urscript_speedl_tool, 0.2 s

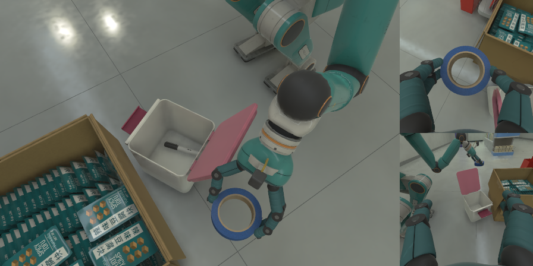R -227 408 653, 60 31 -74, -78 1 -63, 126, tips 0 -75 146, 12 74 147, -12 74 147. L 62 520 106, -36 76 -54, -84 0 55, 82, tips 0 49 146, 12 -50 147, -12 -49 147. Camera 912, -1 89 45, 100 1 0

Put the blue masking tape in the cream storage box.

speedl(in_tool([0.000, 0.000, 0.000, 0.00, 0.00, 0.00]), a=5) # right
rq_move(0) # right
set_thumb([0.000, 0.000, 0.000]) # right
set_index([0.000, 0.000, 0.000]) # right
set_middle([0.000, 0.000, 0.000]) # right
speedl(in_tool([0.099, 0.204, -0.037, 0.00, -0.08, 0.00]), a=5) # left
rq_move(119) # left
set_thumb([0.000, 0.000, 0.000]) # left
set_index([0.000, 0.000, 0.000]) # left
set_middle([0.000, 0.000, 0.000]) # left
